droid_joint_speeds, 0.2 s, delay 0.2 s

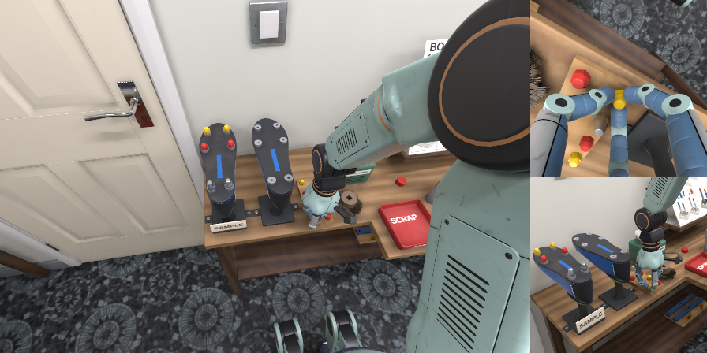R joints -1 14 126 -1 28 -89, 357 4 33, 0 0 -100, -1 100 0, 12, tips 0 -13 146, 12 7 146, -12 7 146. Torso joints 164. Base. Head -9 52. Camera 55 198 647, 61 -10 -79, -16 -99 0

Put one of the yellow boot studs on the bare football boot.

[0.00, -0.42, -0.12, 0.01, 0.54, -0.01, 1.00, 0.000, 0.000, 0.000, 0.000, 0.000, 0.000, 0.000, 0.000, 0.000, 0.000, 0.000, 0.000, 0.00, 0.00, 0.00]
